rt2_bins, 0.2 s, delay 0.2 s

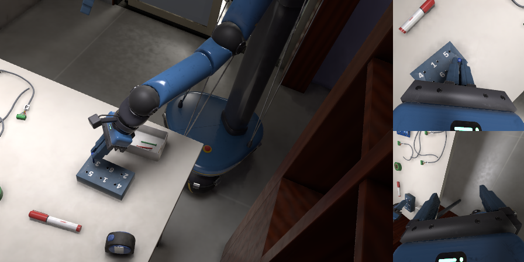R 612 -19 201, 41 28 -87, -10 -93 -35, 94. L 638 483 76, 54 4 -84, 5 -100 -1, 8. Camera 655 1027 884, -30 -55 -78, -95 28 17

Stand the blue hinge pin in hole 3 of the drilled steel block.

0 128 128 128 128 128 128 0 128 128 122 128 128 128 240
